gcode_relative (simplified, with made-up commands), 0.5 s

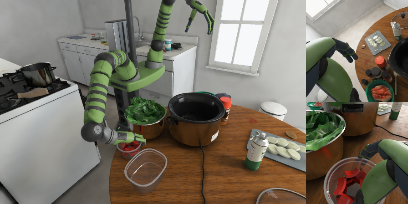R 500 -662 826, -30 38 -88, 79 62 0, 118, tips 15 -26 142, 23 108 143, 6 107 144. L 579 -98 1277, 0 0 -100, -100 0 0, 118, tips 15 27 141, 23 -110 144, 6 -110 144. Camera 977 -1070 1430, -52 68 -52, 81 59 -4

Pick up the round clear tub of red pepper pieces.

T1 G91 G1 X14.3 Y2.6 Z107.3 A-1.3 B-0.8 C0.0 S100.3
T1 M100 (thumb) -0.1 4.0 1.0
T1 M100 (index) 0.8 -2.8 0.0
T1 M100 (middle) -0.1 -0.9 -0.9
